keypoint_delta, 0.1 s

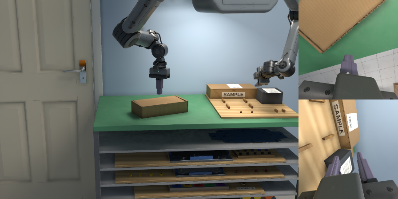R 602 430 2044, -3 47 88, -2 -88 47, 40. L 53 447 1853, 0 100 0, 90 0 -43, 0. Base. Camera 1442, 0 25 97, 100 0 0

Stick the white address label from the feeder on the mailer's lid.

R500500500500500500500500500 L500500500500500501500500501 B455470500
